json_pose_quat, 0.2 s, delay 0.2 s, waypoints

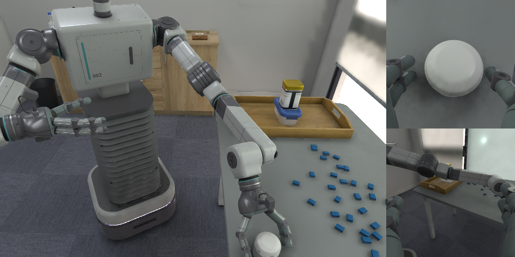R 575 -149 1068, -7 99 -7, 100 8 2, 126, tips 0 -75 146, 12 74 147, -12 74 147. L 941 158 778, 70 -11 -70, -15 -99 0, 94, tips 0 56 146, 12 -55 147, -12 -55 147. Camera 1168 -178 1383, -73 39 -56, 47 89 1
{"right": {"position": [0.575, -0.149, 1.068], "rotation": [0.494, -0.491, -0.542, -0.470], "gripper": 0.126, "thumb": [0.000, -0.075, 0.146], "index": [0.012, 0.074, 0.147], "middle": [-0.012, 0.074, 0.147]}, "left": {"position": [0.941, 0.158, 0.778], "rotation": [0.028, 0.920, -0.071, 0.385], "gripper": 0.094, "thumb": [0.000, 0.056, 0.146], "index": [0.012, -0.055, 0.147], "middle": [-0.012, -0.055, 0.147]}}

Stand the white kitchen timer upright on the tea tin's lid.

{"right": {"position": [0.576, -0.149, 1.067]}, "left": {"position": [0.941, 0.157, 0.778], "gripper": 0.092, "thumb": [0.000, 0.054, 0.146], "index": [0.012, -0.054, 0.147], "middle": [-0.012, -0.054, 0.147]}}
